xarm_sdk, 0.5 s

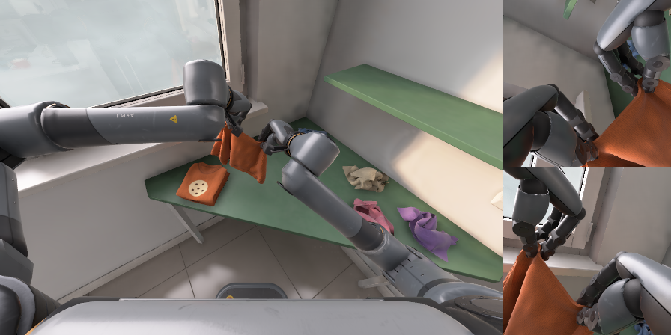R 531 -36 1044, 34 43 -83, 93 -4 36, 0, tips 15 39 124, 24 53 125, 6 55 126, -13 47 121. L 561 55 1093, 31 26 -91, -76 64 -8, 0, tips 15 -36 124, 24 -51 125, 6 -53 125, -12 -44 119. Base. Head 0 50. Camera 127 0 1408, 64 0 -77, 0 -100 0
right.set_servo_cartesian([530.7, -36.3, 1043.8, 156.7, -24.8, 97.5])
right.set_gripper_position(0)
right.move_thumb(15.3, 38.9, 123.6)
right.move_index(24.0, 53.0, 124.9)
right.move_middle(5.6, 55.3, 126.0)
right.move_ring(-12.6, 47.2, 121.3)
left.set_servo_cartesian([561.5, 55.1, 1092.5, -175.1, 23.7, -127.9])
left.set_gripper_position(0)
left.move_thumb(15.2, -36.4, 123.9)
left.move_index(23.9, -51.5, 125.2)
left.move_middle(5.6, -52.8, 125.4)
left.move_ring(-12.4, -44.3, 119.3)
base.move(0.0, 0.0, 0.0)
head.move(0.1, 50.5)

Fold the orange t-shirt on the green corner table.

right.set_servo_cartesian([516.6, -54.4, 1042.9, 159.6, -22.8, 97.7])
right.move_thumb(21.0, 68.4, 109.6)
right.move_index(23.0, 35.9, 116.3)
right.move_middle(5.6, 43.3, 119.7)
right.move_ring(-12.1, 47.2, 121.3)
left.set_servo_cartesian([546.5, 39.5, 1088.3, -175.5, 20.3, -126.4])
left.move_thumb(20.4, -67.5, 109.9)
left.move_index(22.0, -32.8, 116.6)
left.move_middle(5.6, -42.3, 119.9)
left.move_ring(-12.7, -44.7, 119.4)
